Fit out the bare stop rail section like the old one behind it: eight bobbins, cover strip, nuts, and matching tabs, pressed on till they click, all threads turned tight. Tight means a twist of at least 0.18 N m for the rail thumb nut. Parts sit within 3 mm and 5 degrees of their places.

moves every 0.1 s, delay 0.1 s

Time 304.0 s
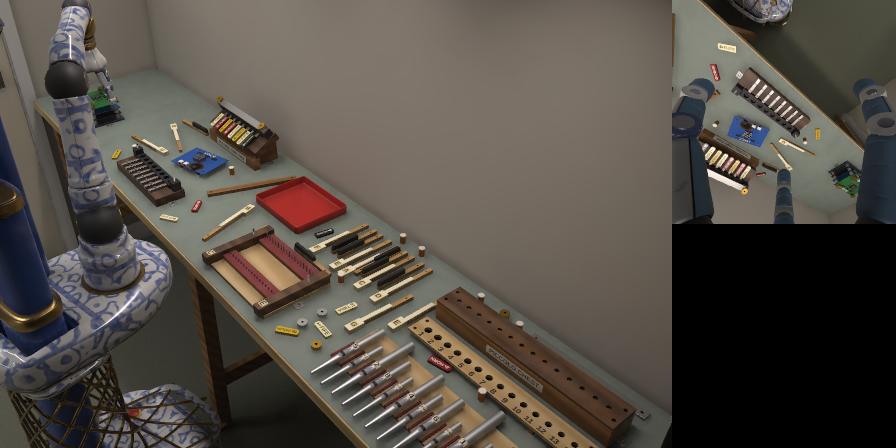C534 R326693704500600500425500566142t500418647i571541647m429541647e339649626

hold
B502504494
B506512480
B510523462
B514531449
B516534443
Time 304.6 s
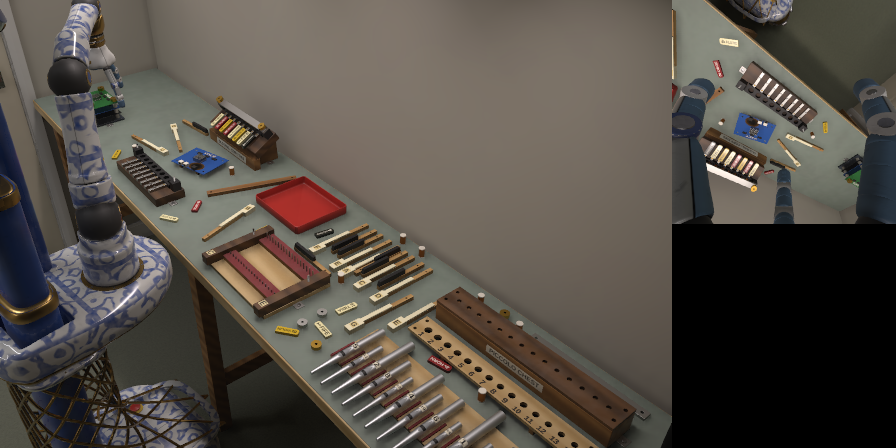C534 R332693711500600500430500571142t500418647i571541647m429541647e339649630

B516531446
B512524458
B507514476
hold
hold
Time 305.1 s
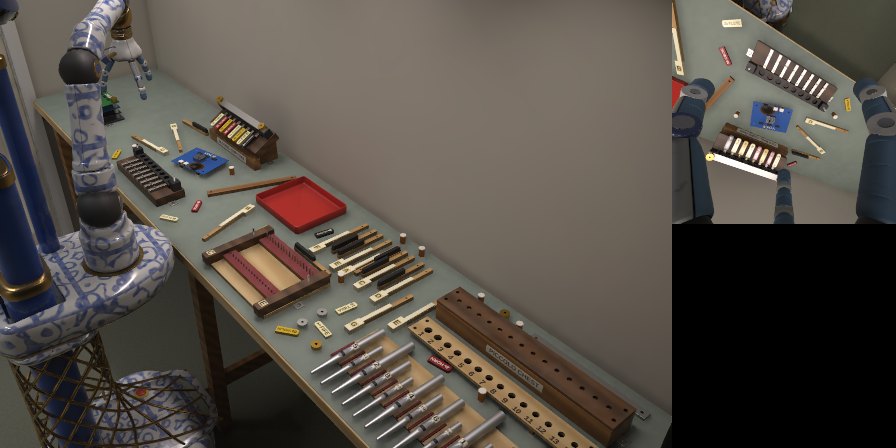C534 R345693724500600500442500581142t500418647i571541647m429541647e340649645

hold
hold
hold
hold
R498501503500502500500t500503500i498499500m502499500
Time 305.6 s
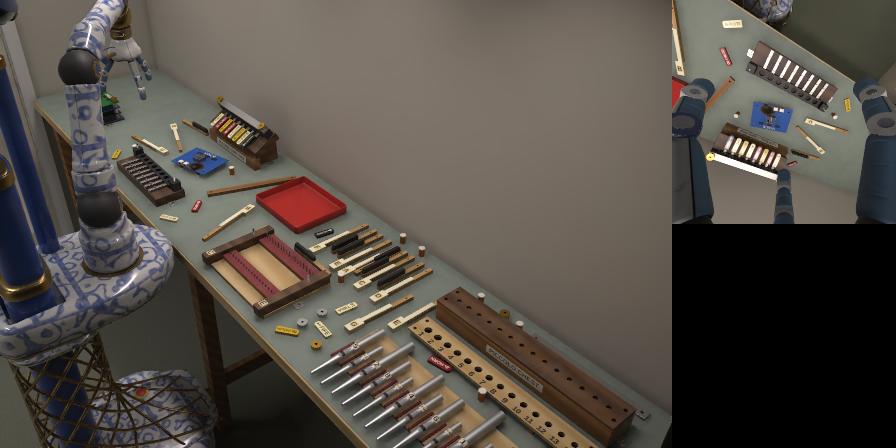C534 R345693724500600500441500581142t500418647i571541647m429541647e340649645

R496503508501505500500t500508500i493496500m507496500
R495507511501507500500t500512500i490494500m510494500
R494511513502509500500t500511500i491495500m509495500
R493517517502511501500t500508500i491495500m509495500
R492520519502512501500t500506500i491495500m509495500
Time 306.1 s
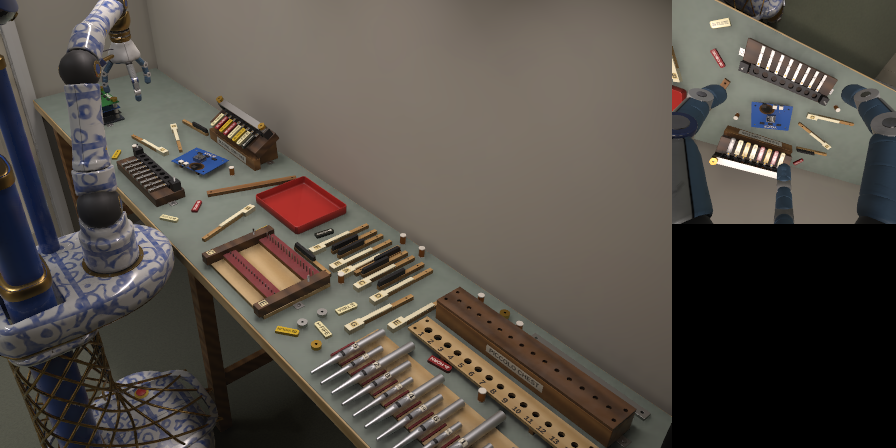C534 R342697729500600502452498588123t500431647i560535647m440535647e339650648

R491522519502512501500t500505500i491495500m509495500
R491522519503512501500t500505500i491495500m509495500
R491522519503512501500t500506500i491495500m509495500
R491523519502513501500t500507500i491495500m509495500
R491523520502513501500t500508500i490494500m510494500
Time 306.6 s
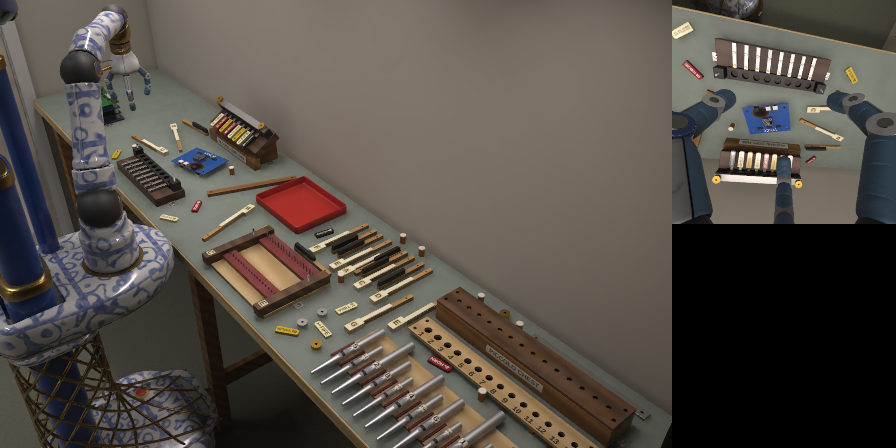C534 R338709740499600506474494596097t500440647i547527647m453527647e337654655

R491523520503512501500t500508500i490494500m510494500
R490523520503512501500t500508500i490494500m510494500
R490523519503513502500t500508500i490494500m510494500
R491523520503513502500t500509500i489494500m511494500
R492523519502512502500t500512500i489493500m511494500
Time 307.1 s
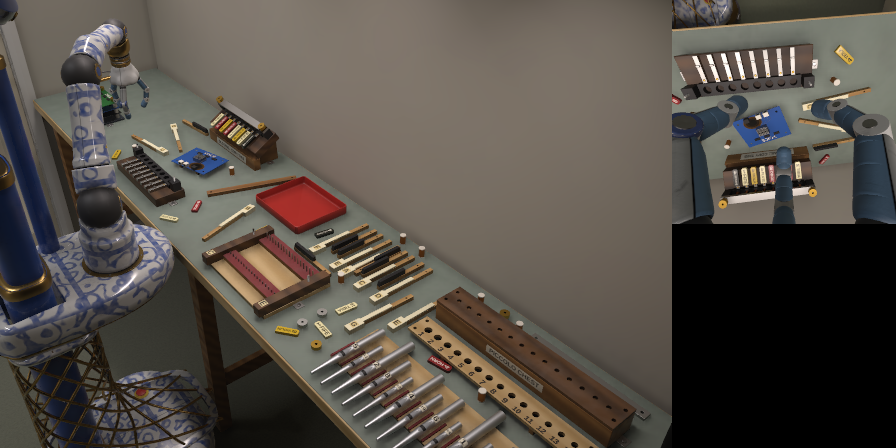C534 R332723752499600510498490599067t500452647i533519647m467519647e333659663

R491522519502512502500t500512500i489493500m511493500
R491522520503513502500t500513499i495497499m505497499
R491523520503513502500t500513499i495497499m505497499
R491523520502512502500t500507499i498499499m502499499
R491523520502512502500t500506498i488493496m512493496
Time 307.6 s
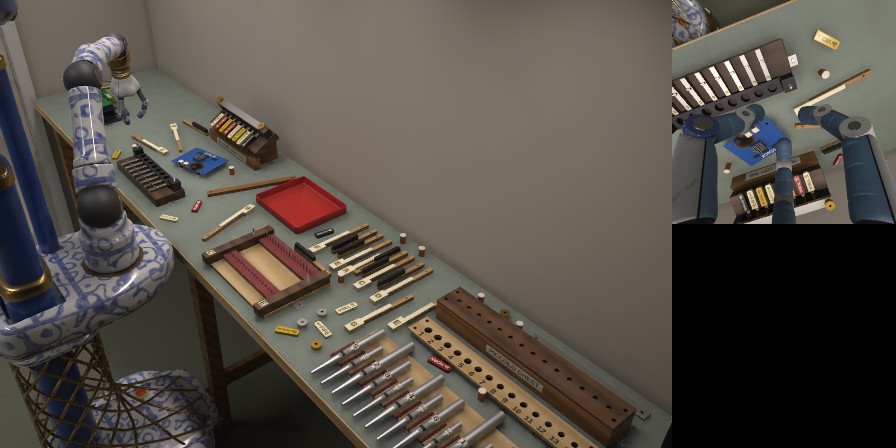C534 R328735763498599514523487597037t500471646i522512646m478512646e330667672

R491523520503513502500t500501500i499500500m501499500
R490523519503513502500t500503501
R491524519503512502500
R492524519503512503500t500503501i502501501
R491524519502512503500t500510496i487492494m513493494
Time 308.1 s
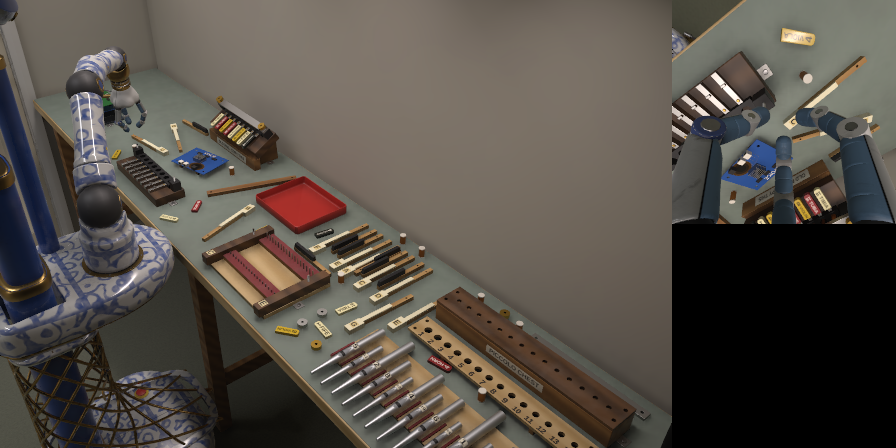C534 R323748774498598518545485588031t500475647i520511646m480511646e326677681

R492523518502511503500t500501500i500500501m500501501
R493522517502510503500i502501501
R494520514502509502500t500496502m493504503
R495519511502507501500
R496516507502504501500
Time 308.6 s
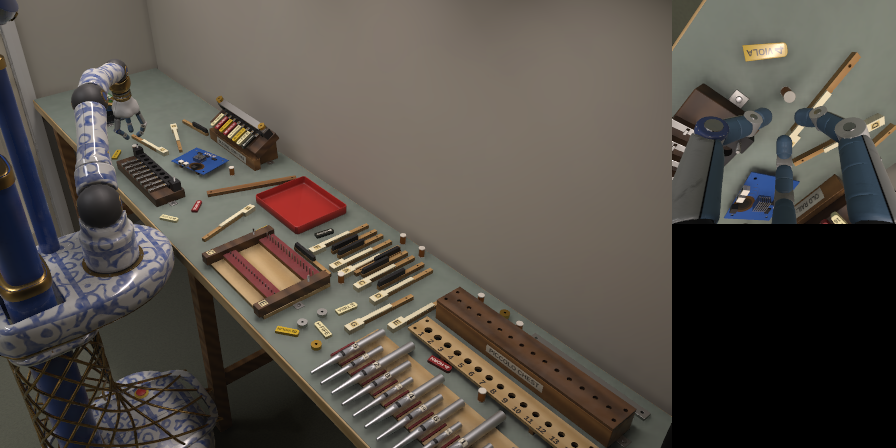C534 R319761783498598521562485577028t500477647i519511646m481511647e324689689

R498514504501503501500e495509503
R499508502
hold
hold
hold
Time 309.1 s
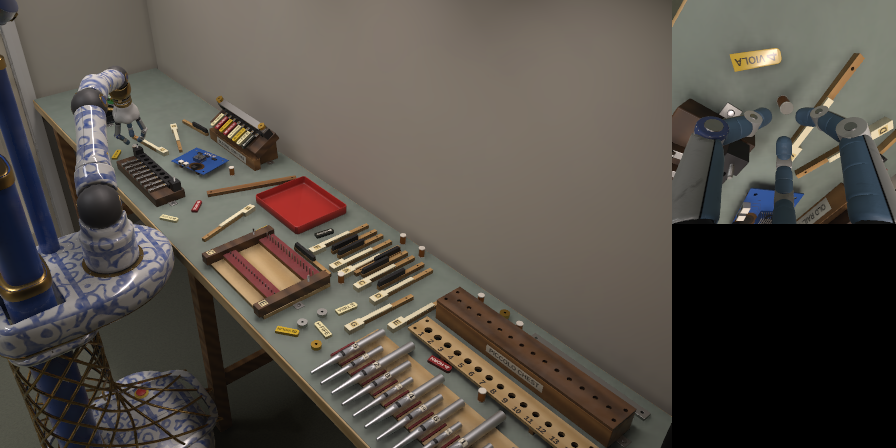C534 R318766785498597522566485574030t500477647i519511647m480512647e323694691

R499510504
R498521507
R498524507
R499519505
R500510503501499501500
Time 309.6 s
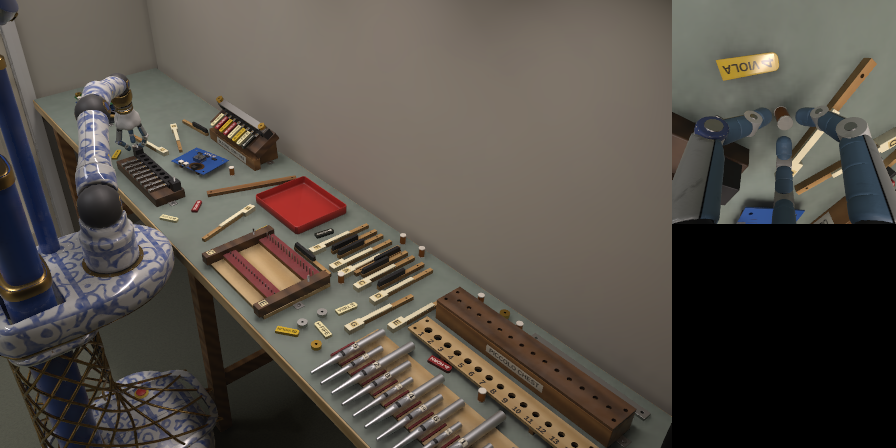C534 R317774788498598522565485574030t500477647i519511647m480512647e323699693

hold
R500500500500500500500
hold
hold
Rt500503500i498499500m503498500
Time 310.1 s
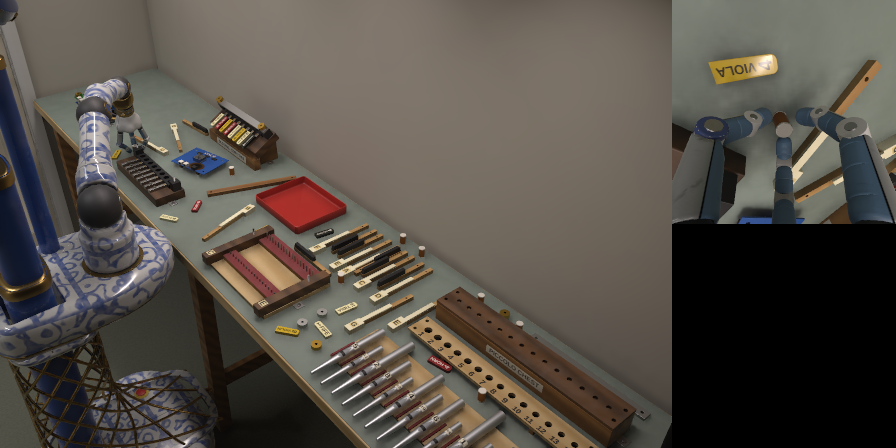C534 R317776788497597522565485574030t500477647i519511647m480512647e323701694

Rt500509500i493496500m508496500
Rt500502499i498499499m503499499
Rt500505498i493496497m507496497
Rt500504500i497498500m503498500
Rt500503501
Rt500498501i501501501m499500501
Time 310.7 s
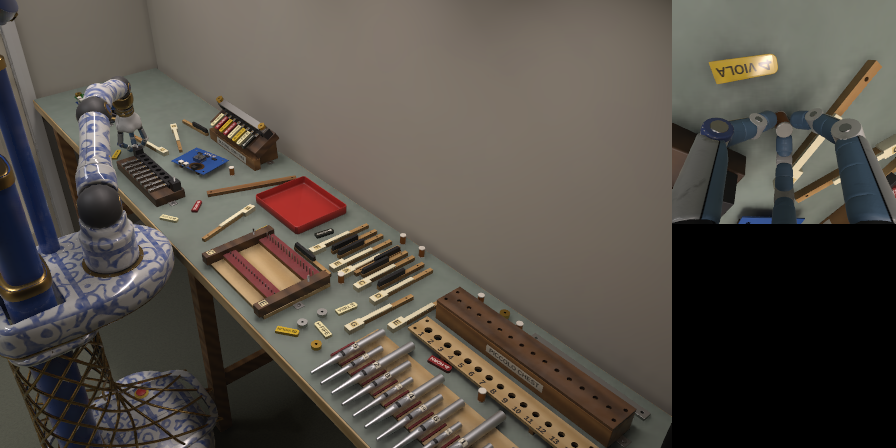C534 R317776788497597522565485574016t500484646i514508645m487508645e323701694

Rt500501498i496498497m504497497
Rt500505496i491495494m509495494
Rt500508496i490494494m510494494
hold
Rt500508497m509495495
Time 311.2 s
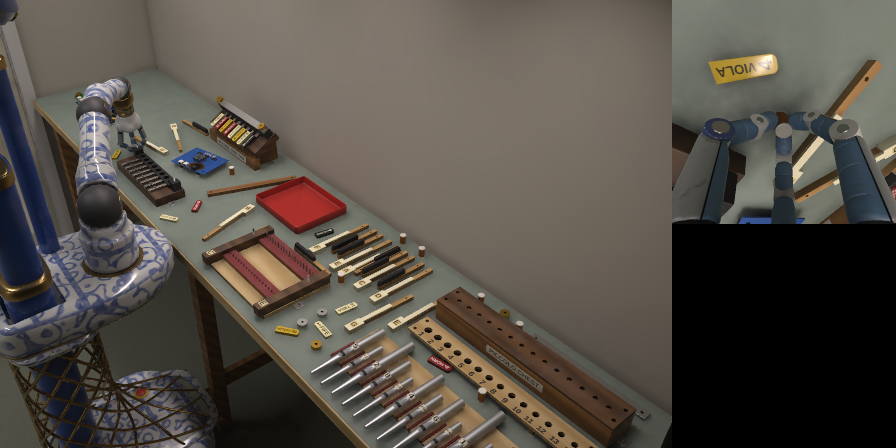C534 R317776788497597522565485574013t500484645i512507645m488507645e323701694

hold
Rt500507497
hold
R500498499
R500489499
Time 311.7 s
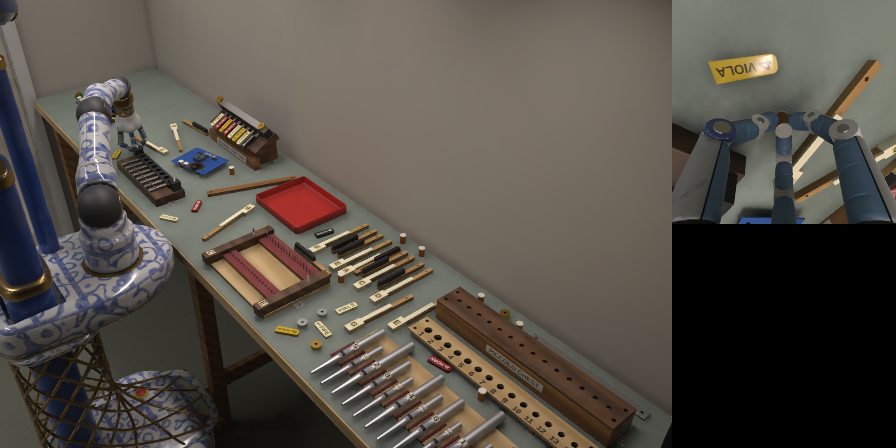C534 R317776788497597522565485574013t500485645i512507645m488507645e323701694

R501480500
R502473499500498500500
R502468496499495499500
R504466492499490499500
R507467488498484498500
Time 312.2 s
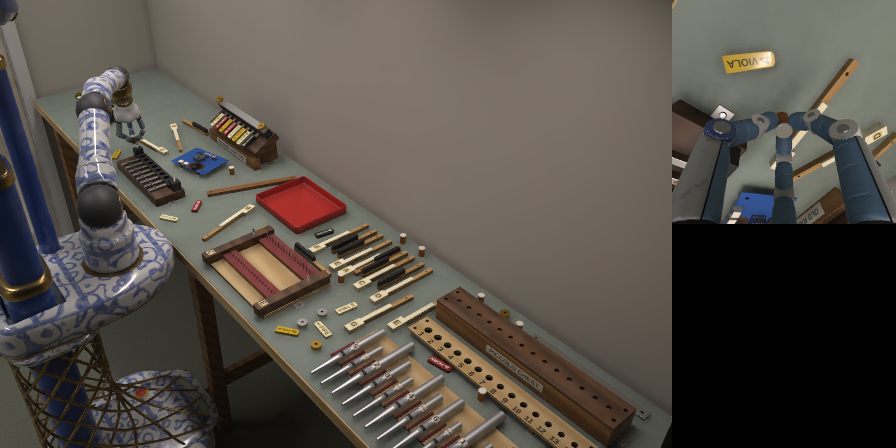C534 R318764787497598522562485577013t500485645i512507645m488507645e324697693

R512470481496474497500
R515476474495465496500
R518486469495458496500
R519496467495455497500
R519505467496455499500
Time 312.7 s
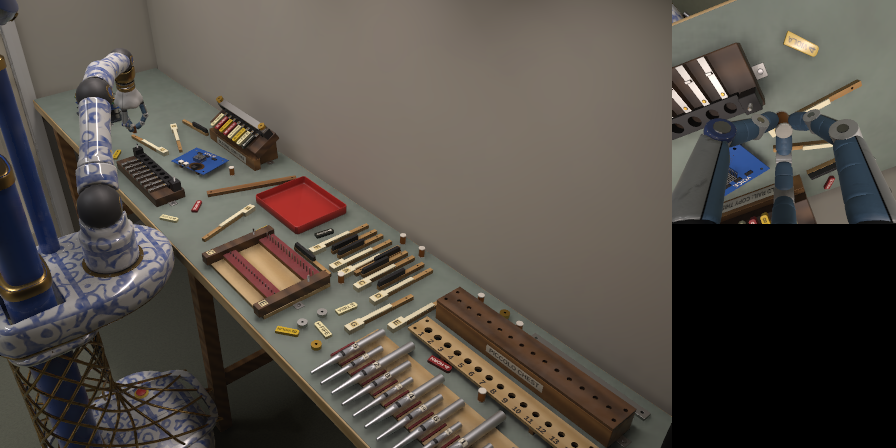C534 R324751776493599513513488598013t500485645i512507645m488507645e330683686

R518512470496459500500e514484490
R513518477497470500500
R508523486498481500500
R504522494499491500500
R502518498499497500500
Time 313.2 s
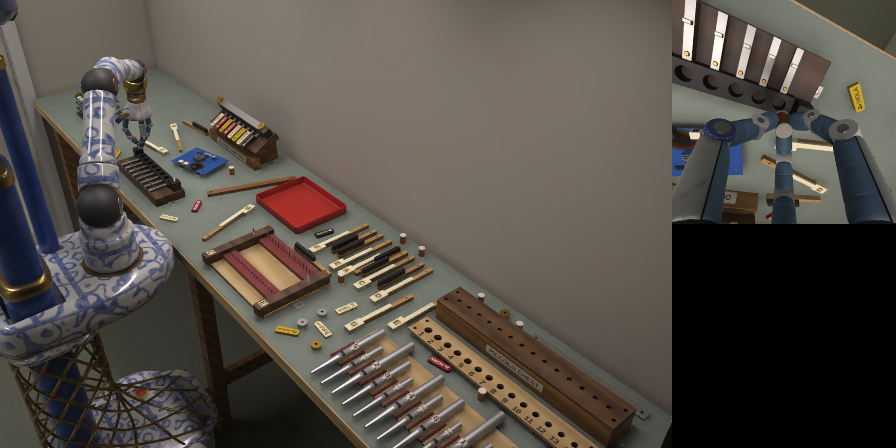C534 R332758762489599502450492586013t500485645i512507645m488507645e337675682

R500510499i492496496m509494495
hold
R500500500
R500500500
hold
R498501501
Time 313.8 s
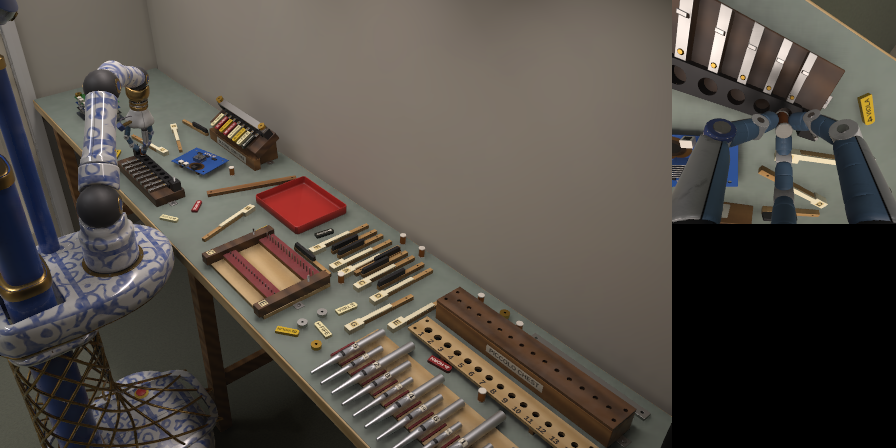C534 R332764761489599501448493585013t500485645i512507645m488507645e337677683

R497502502
R498503501
R500504500
R500504500
R500504500
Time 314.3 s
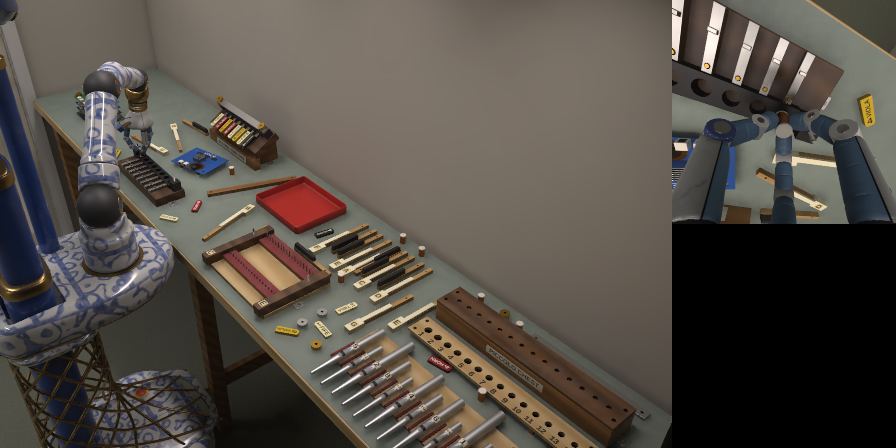C534 R331765762489599501448493585013t500485645i512507645m488507645e337678684

R500504500
R500504500
R500504500
R500504499
hold
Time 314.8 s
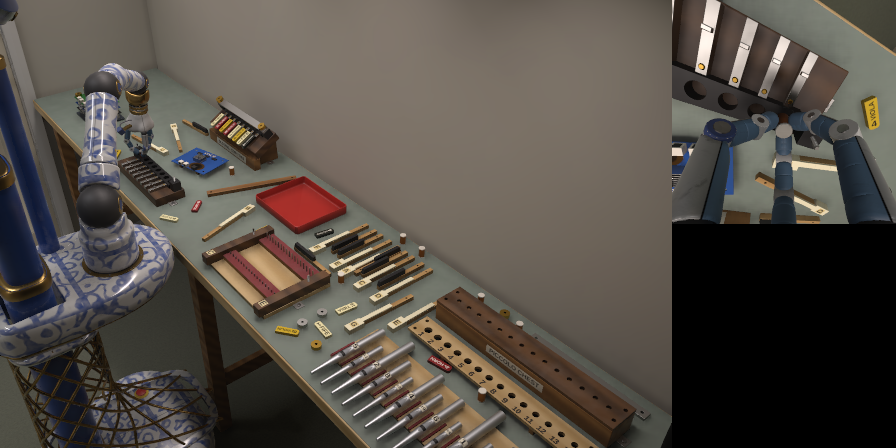C534 R331768762489599501448493585013t500485645i512507645m488507645e337678684

R500501500
hold
hold
R500500500
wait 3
Rt500505498i495497498m506497497
Rt500501500i499500500m501499500
Rt500499500i501500500m499500500
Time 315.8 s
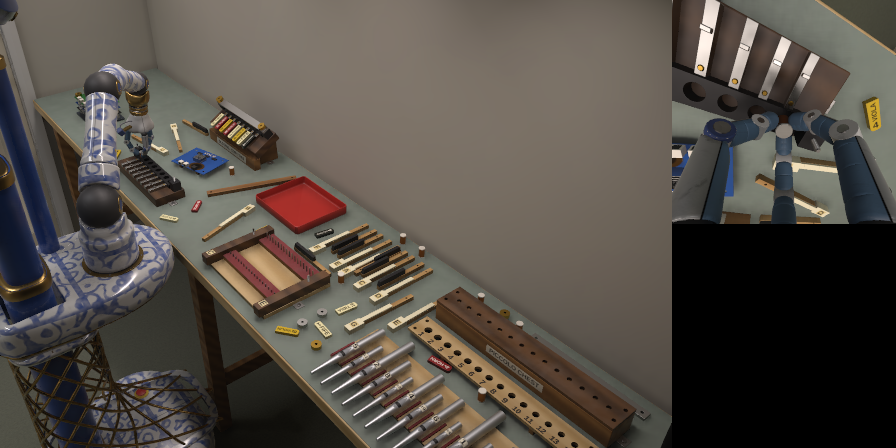C534 R331768762489599501448493585013t500485645i512507645m488507645e337678684

Rt500498500i501501500m499500500
Rt500497500i502501500m498501500
hold
Ri501500499m498501499
Rt500498500
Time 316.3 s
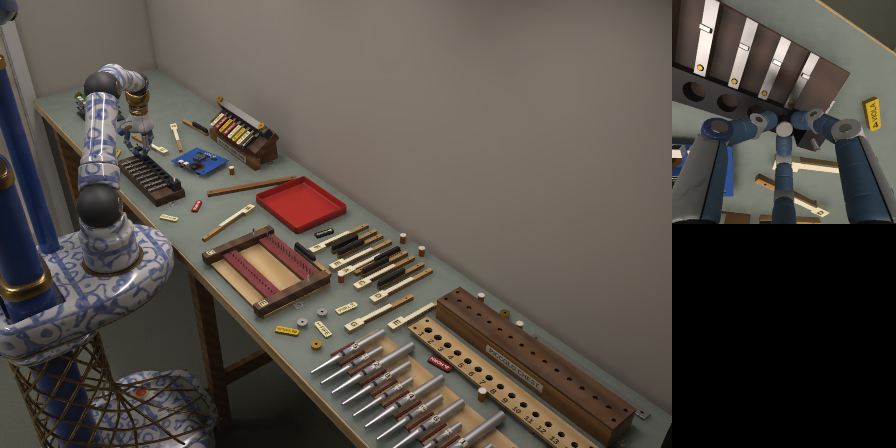C534 R331768762489599501448493585017t500483645i514509645m486508646e337678684

hold
Rt500497500
Rt500498501
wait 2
R503491499m501500501
R508483497500499500500
R520484492501498499500m500500501
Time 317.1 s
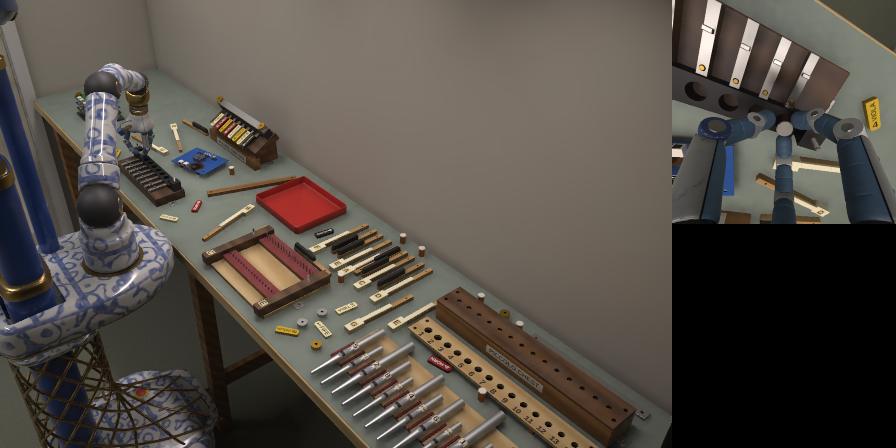C534 R331767761489599501448493585020t500481646i515509644m484509645e337678684

R531489488501497498500i502501501m498501500
R538493485501496498500t500499501i503502502m498501501
R541495484501496498500m498501501
R544497483501496497500t500499501m498501501
R546498482501496497500t500499500
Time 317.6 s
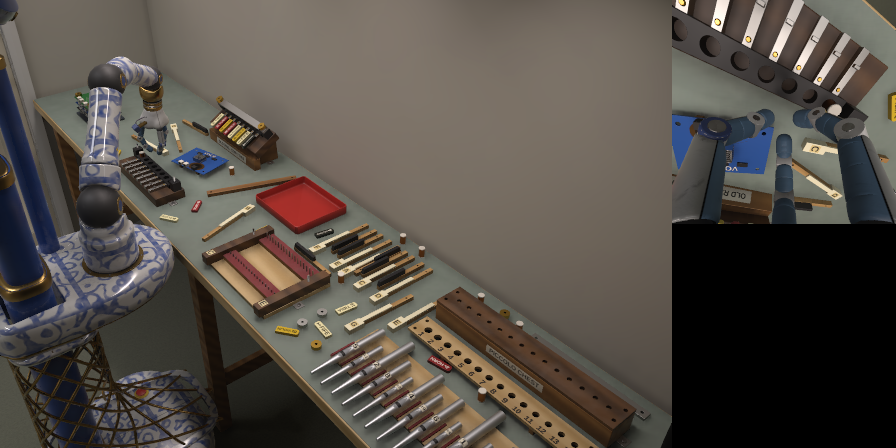C534 R348761755491600503443493582024t500480646i517510646m483510646e344670677

R545498482500495497500
R542498484500496497500i501500500
R534499487500497497500
R523499491501498498500
R510499495500499499500
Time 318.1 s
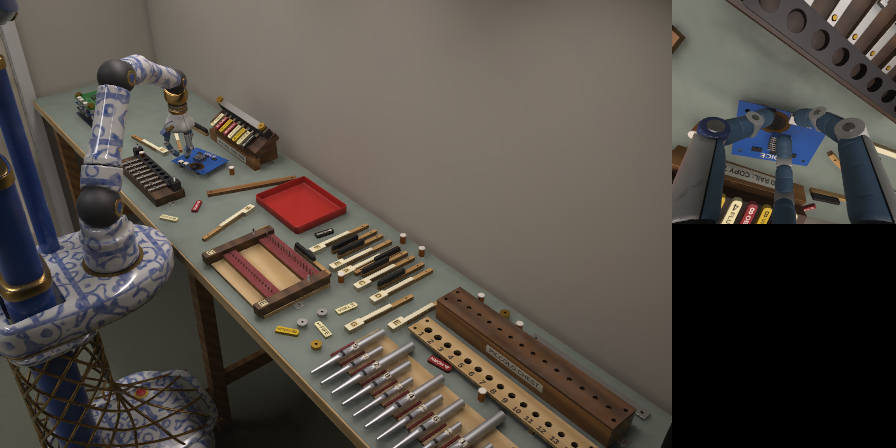C534 R371760746496600504437495577026t500479647i518510646m482511647e352665672

R503499498
hold
hold
B500497500
B500489500
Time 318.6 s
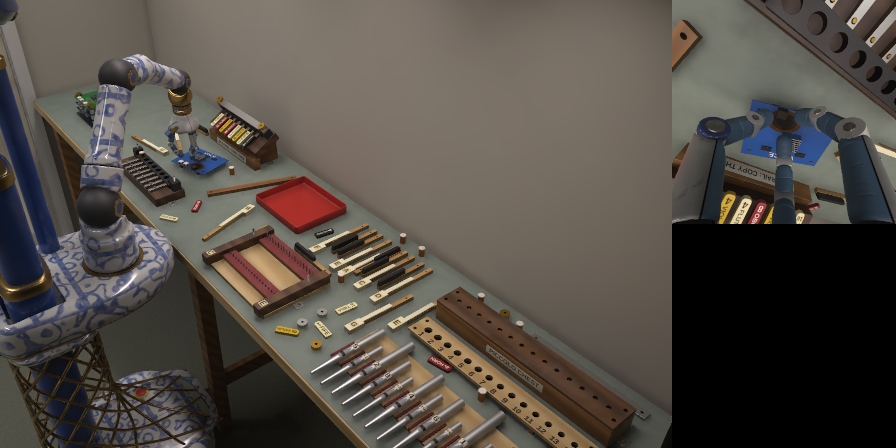C534 R374760744497600504436495577026t500479647i518510646m482511647e353665671

B500478500
B500467500
B500457500
B500450500
B500445500
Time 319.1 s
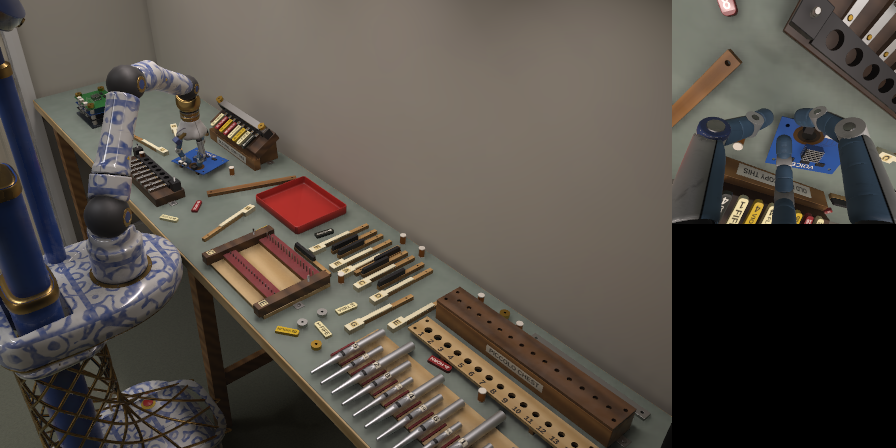C534 R384760731497600504436496577026t500479647i518510646m482511647e362665660

B500442501
R500500500 B500442501
B500444500
B500450500
B500456500
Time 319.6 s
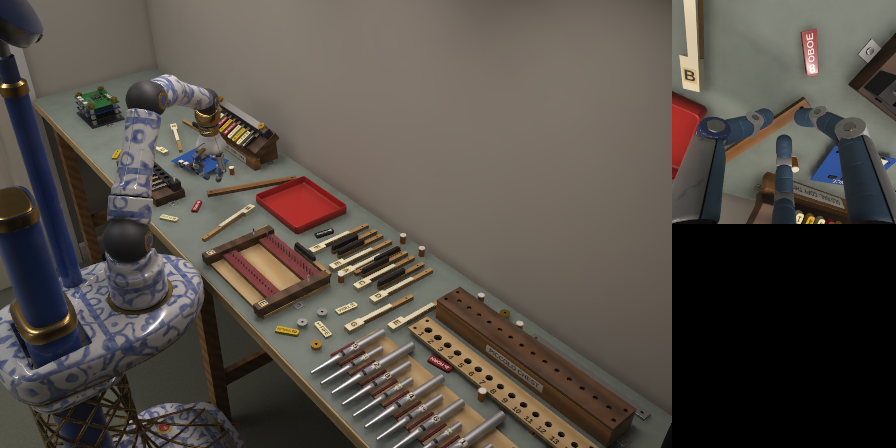C534 R402760706497600504436495577026t500479647i518510646m482511647e380665635

B500465500
B500476500
B500487500
hold
hold
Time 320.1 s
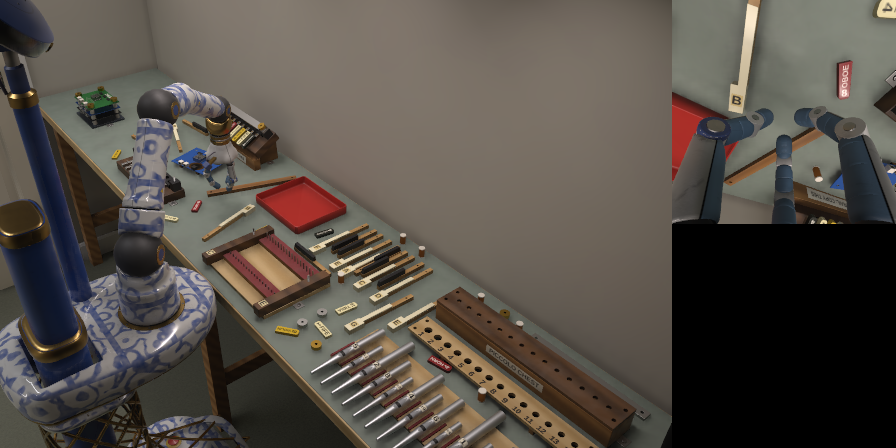C534 R411760694497600504436495576026t500479647i518510646m482511647e390665621

hold
hold
hold
hold
R511500496500499499500
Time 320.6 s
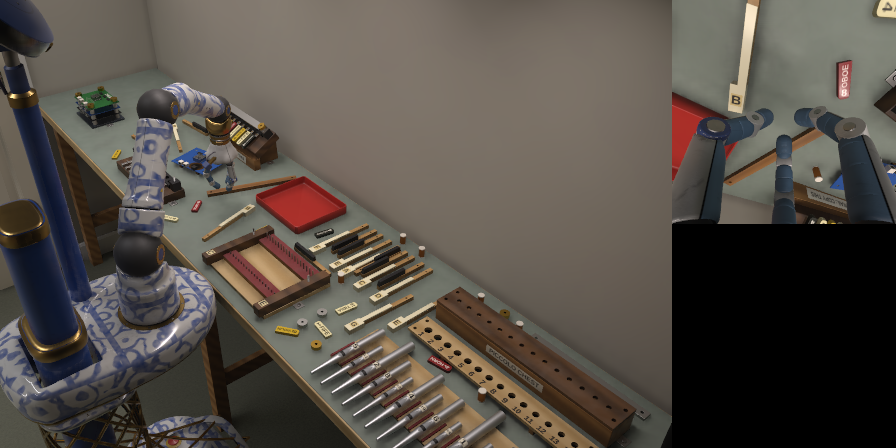C534 R410760694497600504436495577026t500479647i518510646m482511647e390665621

R524500491501498499500
R537499485501496498500
R545499482501495497500
R549500481501495497500
R551500480500495497500
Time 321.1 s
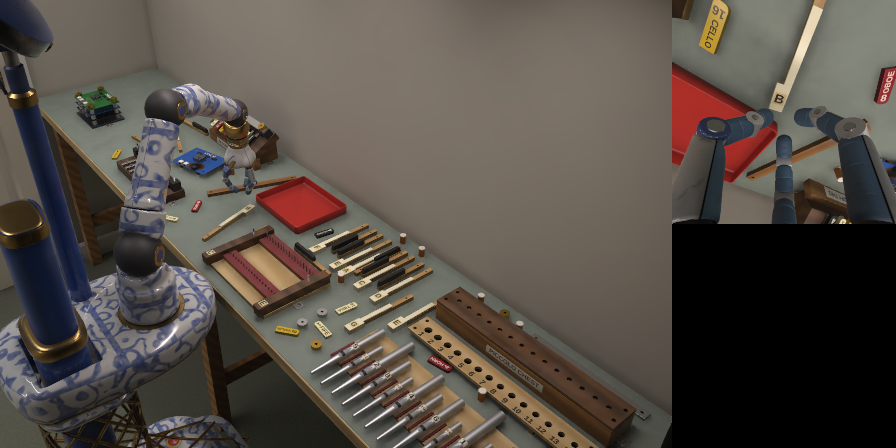C534 R428760687500600505431496572026t500479647i518510646m482511647e395663618

R551499480500496496500
R551499480501496496500
R551500480501495496500
R551500480501495496500
R551500480501495496500
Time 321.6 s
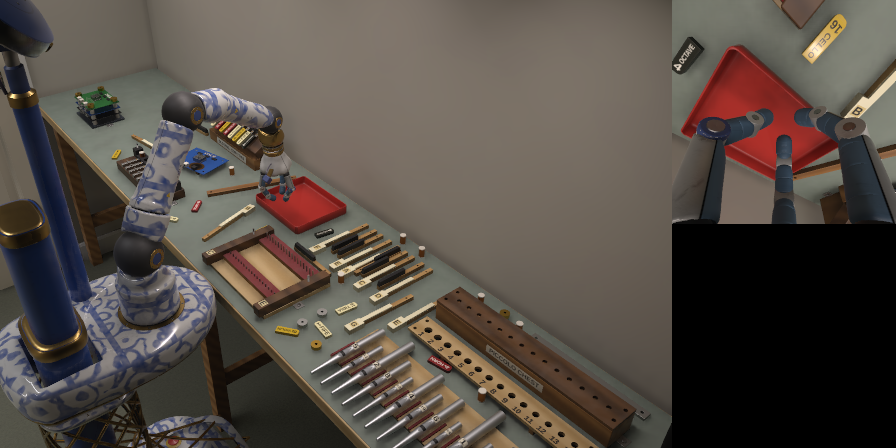C534 R456760676506600507424500565026t500479647i518510646m482511647e406663614

R551500480500495496500e519507497
R552500480500495496500e520508497
R551500481501495496500e522509496
R551499480501495496500
R552499480500495496500
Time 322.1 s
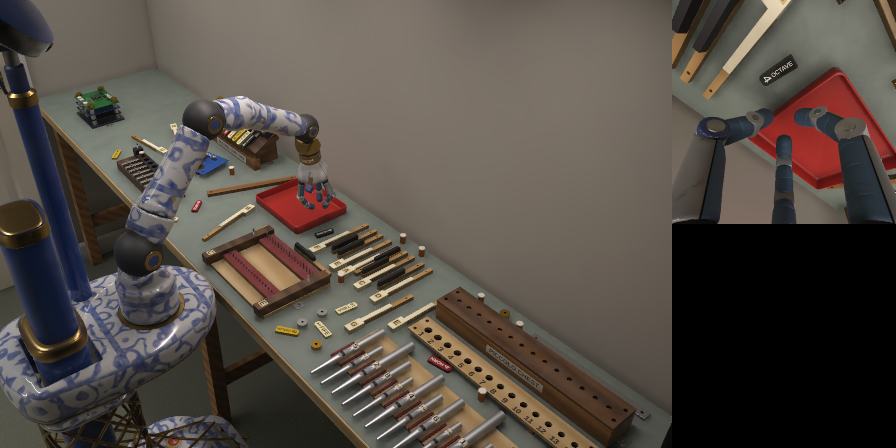C534 R485760665512599509418505558026t500479647i518510646m482511647e418667611

R550500481500496496500
R550500480501496496500
R551500480501495496500
R550500481500495496500
R548501482500496496500
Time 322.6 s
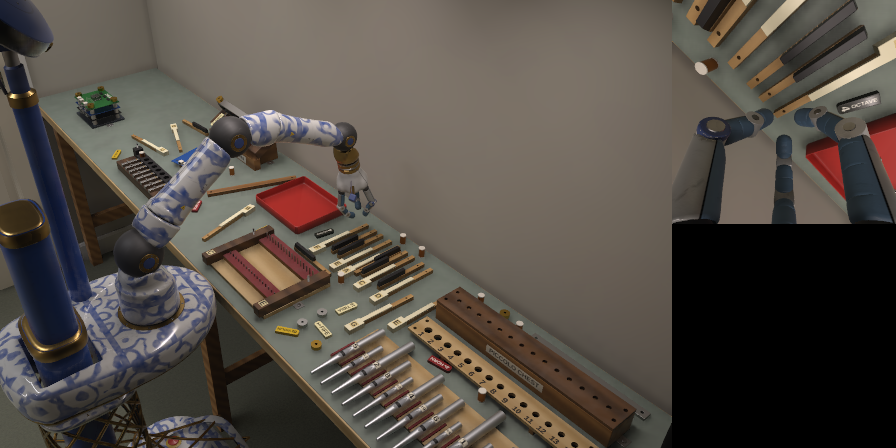C534 R513760653517598510414510550026t500479647i518510646m482511647e433676607

R546502482501496496500
R543504483501496496500
R539506485500496496500
R528510490
R516513494500499498500
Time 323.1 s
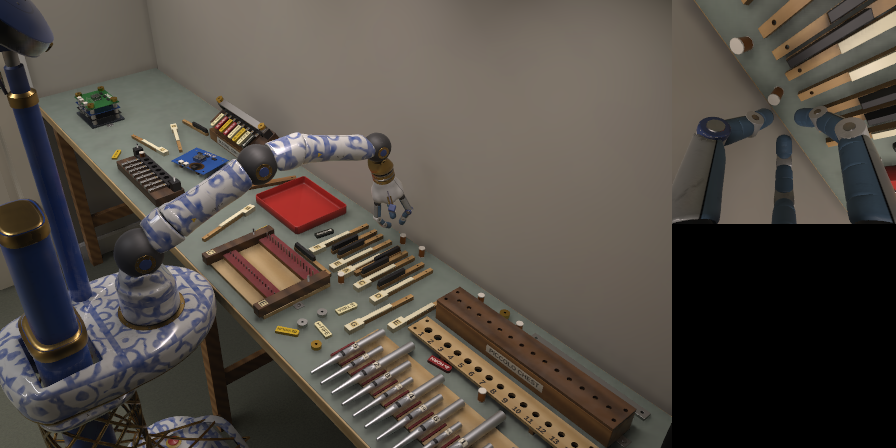C534 R536762644522597511411515543026t500479647i518510646m482511647e448693603

R507509498
hold
hold
hold
hold
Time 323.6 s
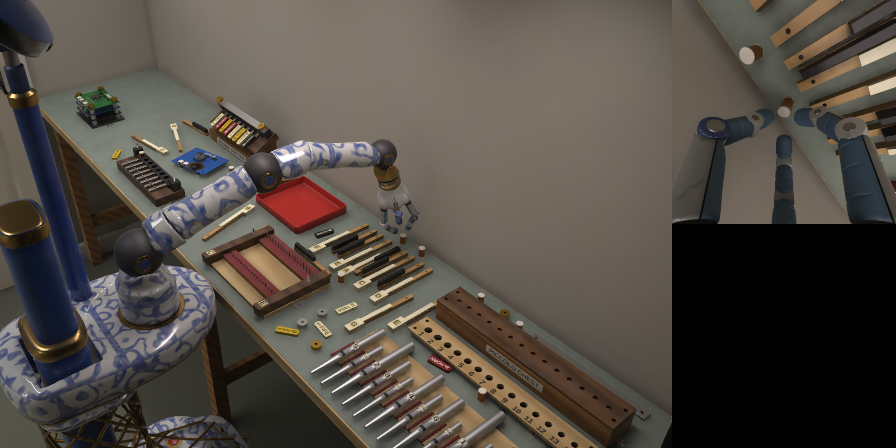C534 R539765643523597511411516543026t500479647i518510646m482511647e450698602

hold
R502511502t500498500i502501500m498501500
R504522504
R505523504501500500500
R504519503
R502511501
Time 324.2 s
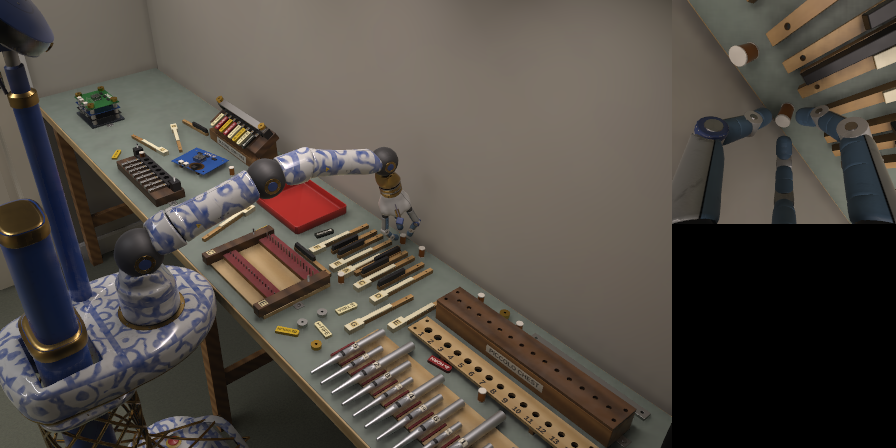C534 R540773644523597512411516543030t500477647i520511646m480511647e452703603

hold
R500500500
hold
hold
Rt500503500i498499500m503498500
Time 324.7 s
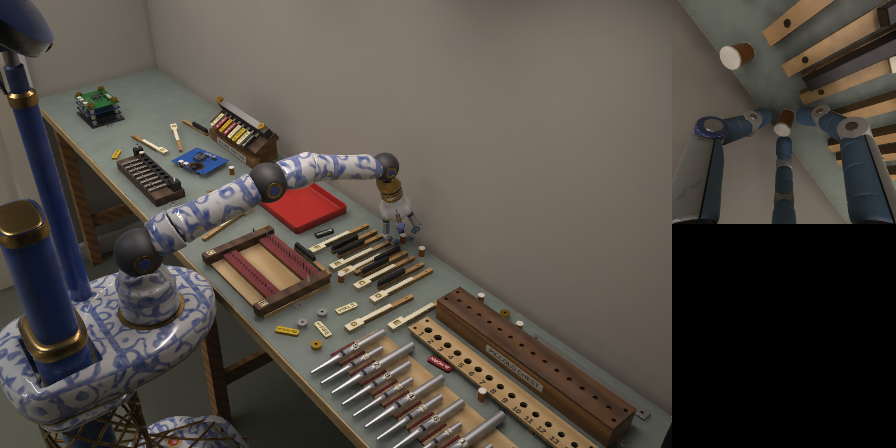C534 R541776644523596512411516543030t500477647i520511646m480512647e453705603

Rt500508500i493496500m507496500
Rt500502500i499500500m502499500
Rt500505498i494497498m506496497
Rt500503500i497499500m504498500
Rt500504500
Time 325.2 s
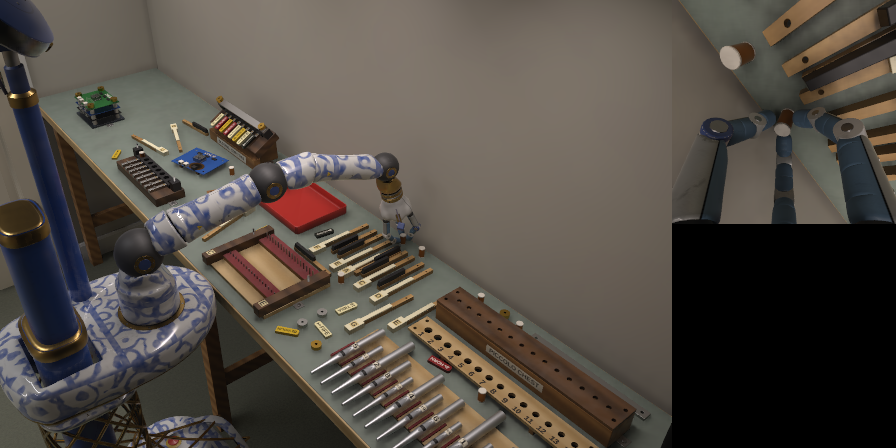C534 R541775644523596512411516543019t500483646i516509646m485508646e453705603

Rt500503501i498499501m502499501
Rt500500499i500499500m501499500
Rt500503498i495497497m506497496
Rt500507496i491494495m510494494
Rt500509496i488494494m512493493
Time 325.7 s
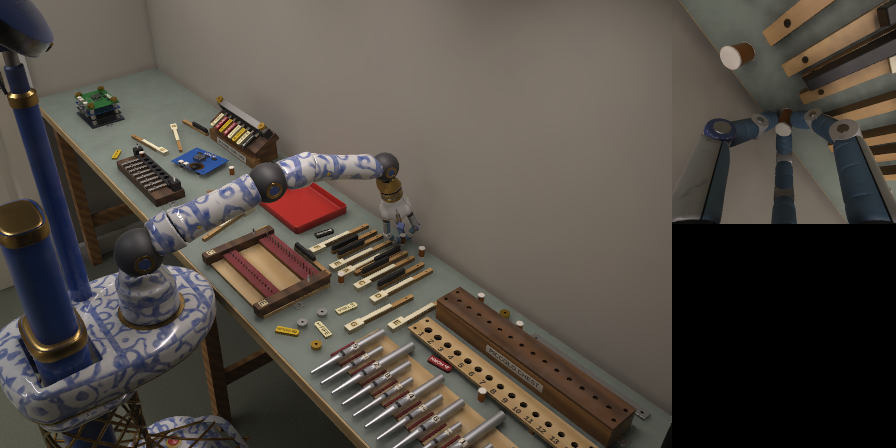C534 R541775644523596512411516543014t500484646i514508646m488507646e453705603

Rt500509496
hold
hold
R498488499
R496477500500499500500
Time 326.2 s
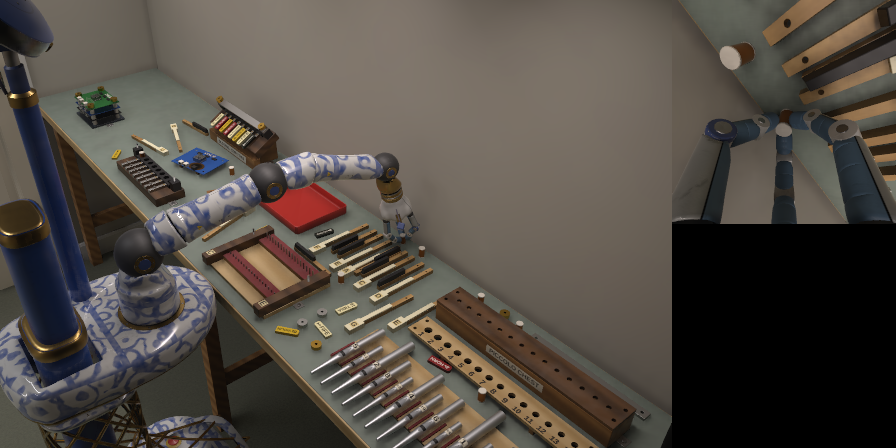C534 R541775644523596512411516543012t500486646i513507646m488507646e453705603

R493470503
R489467506499499500500
R479469509499498500500
R469474512499497501500
R463481515499497501500e473463506
